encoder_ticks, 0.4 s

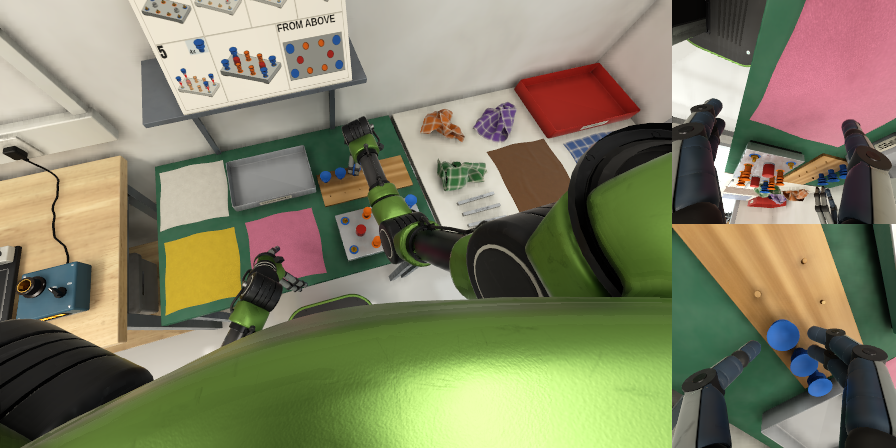R joints -1 18 71 -19 -59 -147, 618 -231 874, -8 4 -100, -89 45 9, 52, tips 0 -35 145, 12 34 147, -12 34 147. L joints -36 -35 119 -31 -50 -104, 301 83 882, 12 -32 -94, 94 35 0, 126, tips 0 75 145, 12 -74 147, -12 -74 147. Torso joints 750. Base. Head -15 69. Camera 87 -14 1730, 35 -9 -93, -26 -97 0
2031,2250,2858,1837,1380,380,52,0,-35,145,12,34,147,-12,34,147,1640,1654,3403,1700,1481,867,126,0,75,145,12,-74,147,-12,-74,147,750,0,0,2048,1878,2830

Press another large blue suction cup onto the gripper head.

2032,2260,2802,1828,1423,397,52,0,-35,145,12,34,147,-12,34,147,1640,1654,3403,1700,1481,868,126,0,75,145,12,-74,147,-12,-74,147,750,0,0,2048,1879,2830
